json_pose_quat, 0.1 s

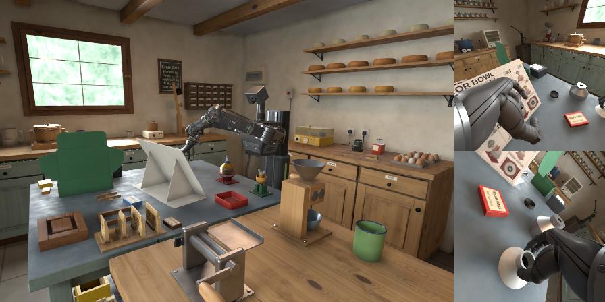R 526 -256 38, 0 0 -100, 99 16 0, 29, tips 13 18 104, 20 59 105, 5 60 105, -8 34 55, -18 33 49. L 619 139 282, -15 -57 -81, -97 26 0, 25, tips 13 -13 90, 14 -66 91, 5 -37 62, -8 -34 55, -18 -33 50. Base. Camera 1191 1489 491, -49 -85 -20, -87 50 2
{"right": {"position": [0.526, -0.256, 0.038], "rotation": [0.000, 0.648, 0.762, 0.000], "gripper": 0.029, "thumb": [0.013, 0.018, 0.104], "index": [0.020, 0.059, 0.105], "middle": [0.005, 0.060, 0.105], "ring": [-0.008, 0.034, 0.055], "little": [-0.018, 0.033, 0.049]}, "left": {"position": [0.619, 0.139, 0.282], "rotation": [0.246, 0.578, -0.754, 0.191], "gripper": 0.025, "thumb": [0.013, -0.013, 0.090], "index": [0.014, -0.066, 0.091], "middle": [0.005, -0.037, 0.062], "ring": [-0.008, -0.034, 0.055], "little": [-0.018, -0.033, 0.050]}, "base": [0.000, 0.000, 0.000]}

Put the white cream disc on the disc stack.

{"right": {"position": [0.525, -0.253, 0.054], "gripper": 0.013, "thumb": [0.015, 0.041, 0.097], "index": [0.019, 0.048, 0.102], "middle": [0.005, 0.049, 0.101], "ring": [-0.008, 0.034, 0.052], "little": [-0.017, 0.033, 0.048]}, "left": {"middle": [0.005, -0.037, 0.061], "little": [-0.018, -0.033, 0.049]}}
